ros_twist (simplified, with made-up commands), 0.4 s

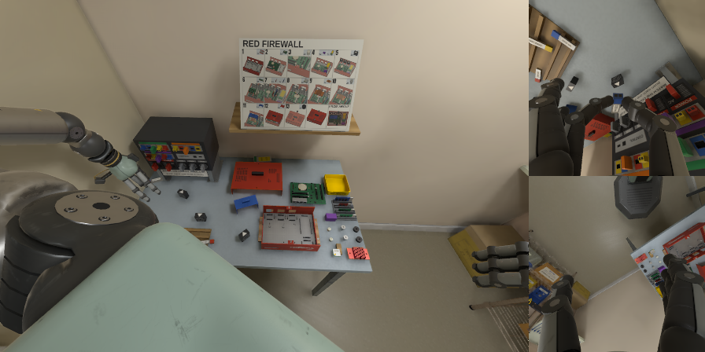R 384 -270 1329, -1 0 -100, 0 100 0, 126, tips 0 -75 145, 23 74 147, 0 74 147, -23 74 147. L 252 691 1068, 27 -4 -96, 37 93 6, 10, tips 0 16 145, 23 -81 144, 0 -12 147, -23 -80 144. Base. Camera 117 45 1655, 53 36 -76, 56 -83 0

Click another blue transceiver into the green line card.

right_twist: {linear: {x: 0.000, y: 0.000, z: 0.000}, angular: {x: 0.00, y: 0.00, z: 0.00}}
right_gripper: {position: 0.126}
right_thumb: {thumb_x: 0.000, thumb_y: 0.000, thumb_z: 0.000}
right_index: {index_x: 0.000, index_y: 0.000, index_z: 0.000}
right_middle: {middle_x: 0.000, middle_y: 0.000, middle_z: 0.000}
right_ring: {ring_x: 0.000, ring_y: 0.000, ring_z: 0.000}
left_twist: {linear: {x: 0.037, y: 0.083, z: 0.062}, angular: {x: -0.06, y: -0.23, z: 1.32}}
left_gripper: {position: 0.000}
left_thumb: {thumb_x: 0.000, thumb_y: 0.000, thumb_z: 0.000}
left_index: {index_x: 0.000, index_y: 0.000, index_z: 0.000}
left_middle: {middle_x: 0.000, middle_y: 0.000, middle_z: 0.000}
left_ring: {ring_x: 0.000, ring_y: 0.000, ring_z: 0.000}
cmd_vel: {linear: {x: 0.000, y: 0.000}, angular: {z: 0.000}}
